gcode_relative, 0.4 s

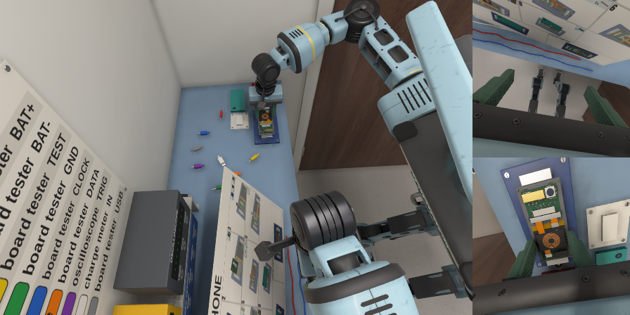R 477 -471 45, 0 0 -100, 100 -4 0, 48. L 461 77 217, 0 0 -100, 0 -100 0, 110. Base. Camera 555 204 796, 5 -55 -83, -99 5 -9

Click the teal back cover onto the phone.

T1 G91 G1 X16.4 Y-21.4 Z14.4 A0.0 B0.0 C0.0 S68.0
